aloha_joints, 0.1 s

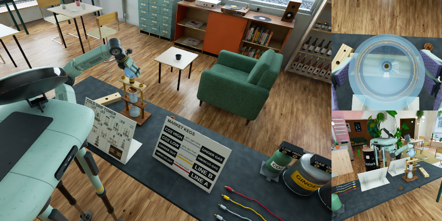R joints -37 117 57 95 81 98 -48, 721 -166 412, 46 -15 -87, -32 -95 0, 104. Torso joints 611. Base. Camera -272 -540 1073, 71 9 -69, 18 -98 5
[-0.649, 2.039, 0.994, 1.658, 1.405, 1.714, -0.842, 0.87, 0.611, 0.000, 0.000, 0.000]

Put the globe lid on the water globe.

[-0.649, 2.039, 0.995, 1.658, 1.405, 1.714, -0.842, 0.91, 0.611, 0.000, 0.000, 0.000]
